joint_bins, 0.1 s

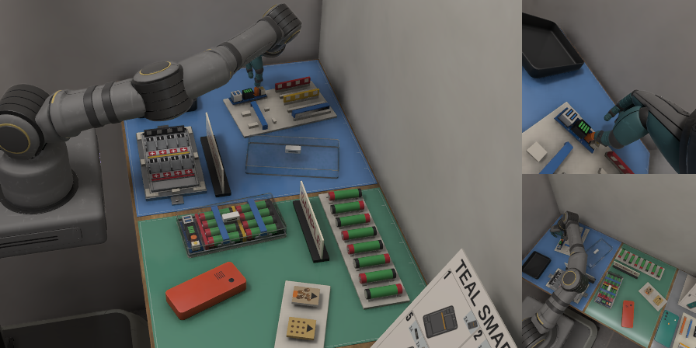R joints -159 -73 -102 65 -36 69 -66, 527 229 49, 0 0 -100, -20 98 0, 13, tips 13 21 105, 12 57 106, 5 37 62. Torso joints 470. Base. Camera 228 -1201 1043, 16 74 -66, 98 -21 1

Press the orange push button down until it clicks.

128 128 128 128 128 128 128 42 128 128 128 128 128 128 128 128 128 128 128 128 128
